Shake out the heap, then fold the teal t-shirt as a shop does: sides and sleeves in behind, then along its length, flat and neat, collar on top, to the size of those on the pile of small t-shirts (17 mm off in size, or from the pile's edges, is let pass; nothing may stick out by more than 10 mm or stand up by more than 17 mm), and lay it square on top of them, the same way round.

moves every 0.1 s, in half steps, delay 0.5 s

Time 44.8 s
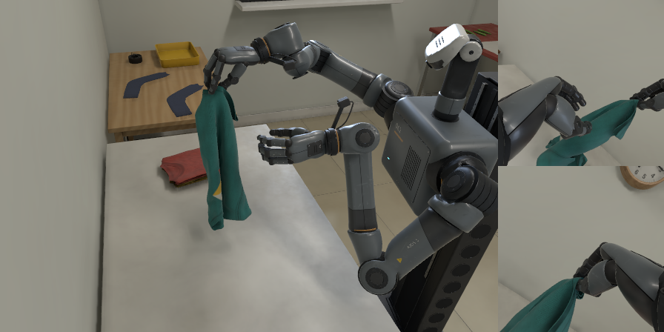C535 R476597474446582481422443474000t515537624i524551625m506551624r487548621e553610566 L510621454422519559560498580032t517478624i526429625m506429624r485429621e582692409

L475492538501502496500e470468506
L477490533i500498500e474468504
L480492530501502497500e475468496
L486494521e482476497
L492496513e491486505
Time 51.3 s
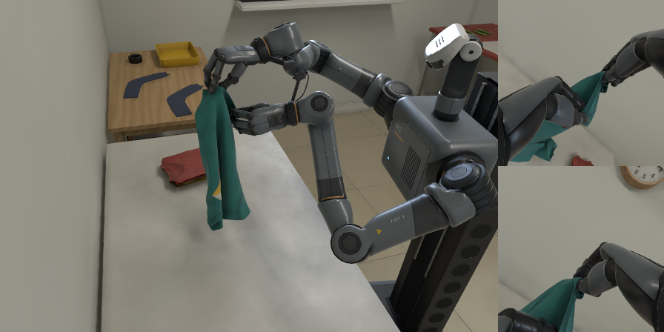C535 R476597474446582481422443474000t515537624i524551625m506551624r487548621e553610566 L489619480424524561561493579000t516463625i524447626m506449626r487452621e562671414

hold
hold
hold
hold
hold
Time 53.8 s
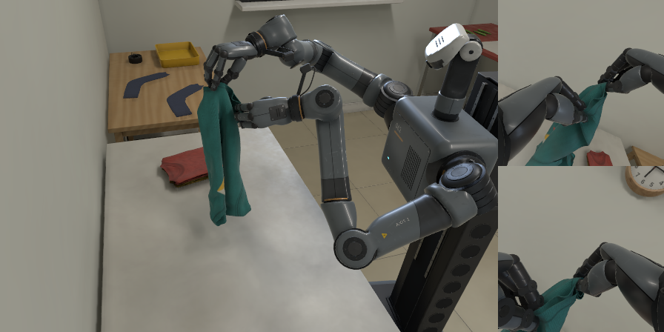C535 R477596478451582470430442457000t515537624i524551625m506551624r487548621e557611573 L493613473438541567575506565000t516460625i524447626m506448626r487452621e561667406

R504496507499482498500 L504478486482516497500
R504494505499482498500 L504478488482516497500
R503494503500484500500 L505478490481514500500
R505494503500488500500 L503478491478510503500
R505496503500492500500 L503478491478510505500
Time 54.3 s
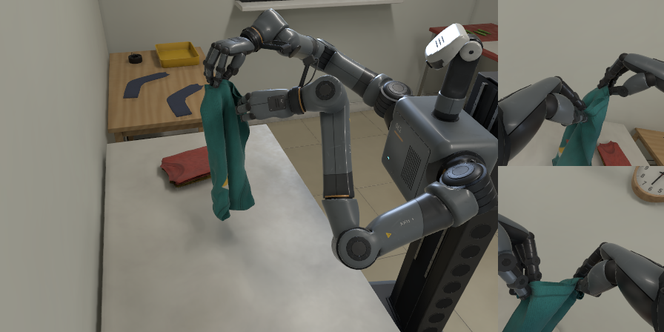C535 R478595480457582462439443445000t515537624i524551625m506551624r487548621e560611576 L495608469451555568585514550000t515460625i524447626m506448626r487452621e559661402

R505494503500494500500 L503476491479510507500
R505494503500494500500 L503476491478508509500
R504494501500492500500 L501478491477508508500
R504494501500492500500 L501478491479510507500
R505494503500494500500 L501476491479510507500
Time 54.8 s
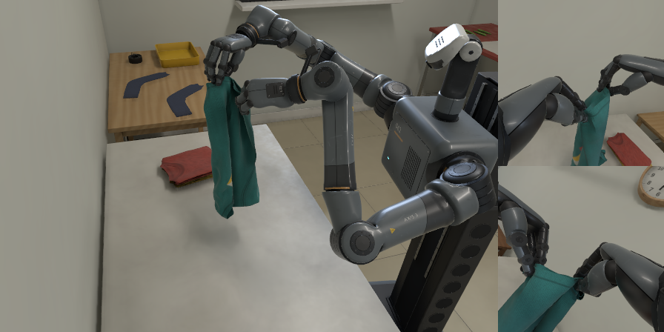C535 R479593481463582456447443437000t515537624i524551625m506551624r487548621e560612576 L496602466460568562591522535000t515460625i524447626m506448626r487452621e557652398

R505494503500494500500 L501476491479510507500
R504492501500494500500 L499476492479508507500
R506492500500492500500 L499476492477508508500
R504492501500492500500 L499476492477510508500
R504492501499494498500 L497476492479510507500
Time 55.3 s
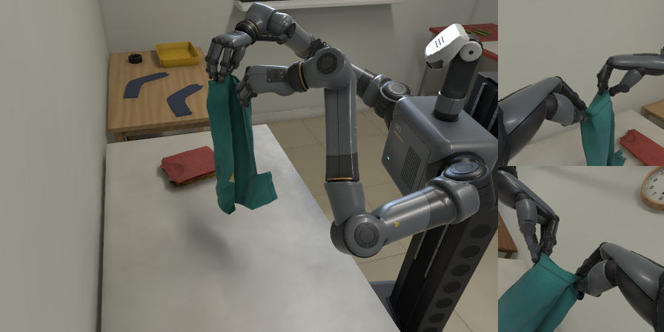C535 R480592481466582454452443434000t515537624i524551625m506551624r487548621e560613576 L497597463460577550592535521000t515460625i524447626m506448626r487452621e556644395

R506490498500494500500 L496474493480508509500
R506490498500492500500 L498474494478508509500
R506490498500492500500 L498476494477510508500
R506490498500494500500 L496476495479510507500
R506490498500494500500e499494496 L494476494479508507500
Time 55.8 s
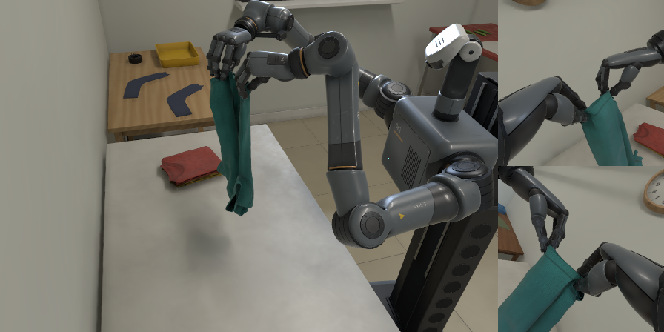C535 R481590482469582451456443431000t515537624i524551625m506551624r487548621e559613575 L496590460458583537590543504000t515460625i524447626m506448626r487452621e556636393

R506492498500494500500e499492496 L496476493481508506500
R506492498500494500500 L497480497483508506500
L497486499487506504500
R501496497500498500500 L497490499491504503500
L497494499
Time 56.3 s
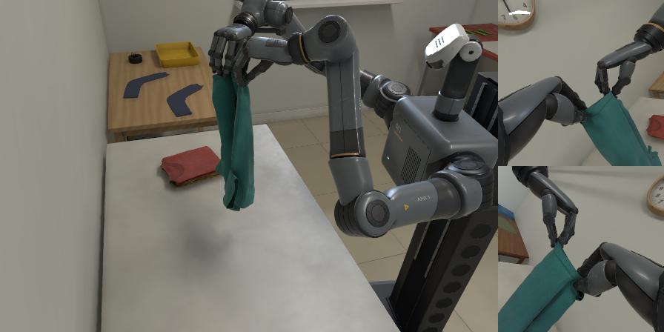C535 R483587481472582450461442428000t515537624i524551625m506551624r487548621e558613574 L495584458455586523586549487000t515460625i524447626m506448626r487452621e556628393

hold
hold
hold
hold
L502500499
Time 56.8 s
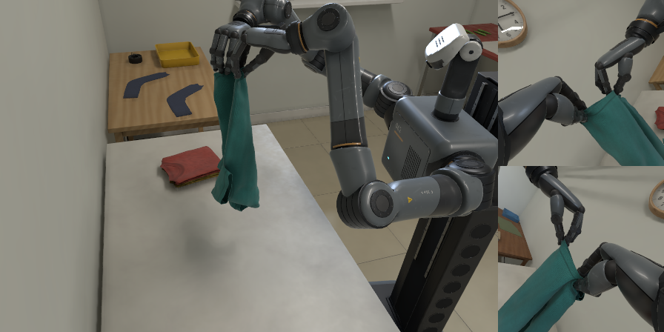C535 R484586480474582449464443427000t515537624i524551625m506551624r487548621e557612573 L494579457452587514583550476000t515460625i524447626m506448626r487452621e556622393

hold
hold
hold
hold
hold
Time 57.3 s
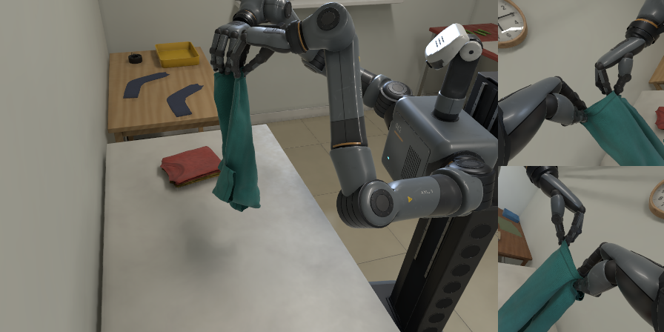C535 R484586480474582449464443427000t515537624i524551625m506551624r487548621e557612572 L494579457452587514583550476000t515460625i524447626m506448626r487452621e556622393

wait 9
Rt504521492i499487495m500496498r500502500
Rt503506497i500501499m500507500r499509501
Rt502488499i502517500m500520501r498519501
Rt502481500i502524500m500524501r498521500
Rt501479500i502523499
Rt500488500i501513499r499510499
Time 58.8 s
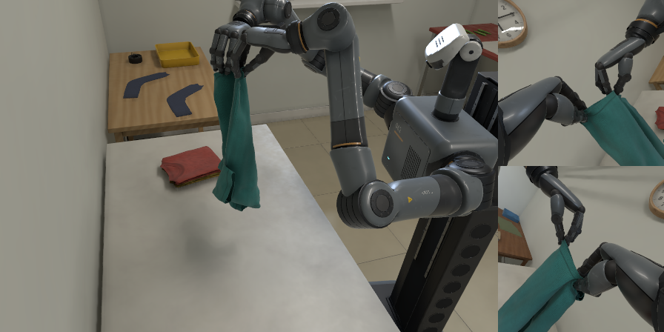C535 R484586480474582449463443427000t515537624i524551625m506551624r487548621e557612572 L494579457452587514583550476000t515460625i524447626m506448626r487452621e556622393

Rt500496500r499507500
hold
Rt500501500
Ri500499500
hold
